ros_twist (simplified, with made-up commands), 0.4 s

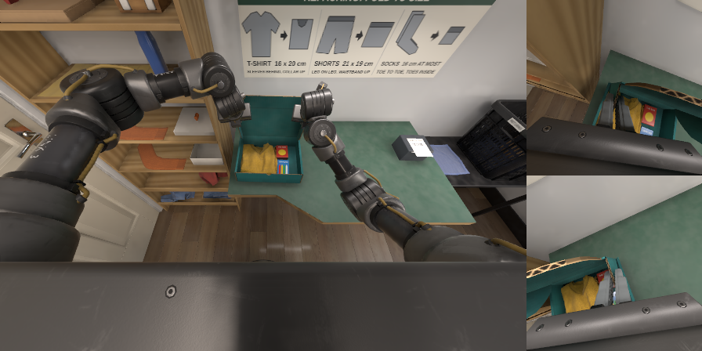R 669 -163 245, 60 -9 -80, -19 -98 -4, 6. L 682 101 245, 60 3 -80, 11 -99 5, 6. Base. Head 0 57. Camera 119 0 713, 54 0 -84, 0 -100 0

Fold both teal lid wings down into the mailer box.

right_twist: {linear: {x: 0.000, y: 0.001, z: 0.000}, angular: {x: 0.01, y: 0.00, z: -0.04}}
right_gripper: {position: 0.008}
left_twist: {linear: {x: -0.002, y: -0.003, z: 0.002}, angular: {x: 0.00, y: 0.00, z: 0.05}}
left_gripper: {position: 0.008}
cmd_vel: {linear: {x: 0.000, y: 0.000}, angular: {z: 0.000}}
head: {pan: 0.00, tilt: 0.00}
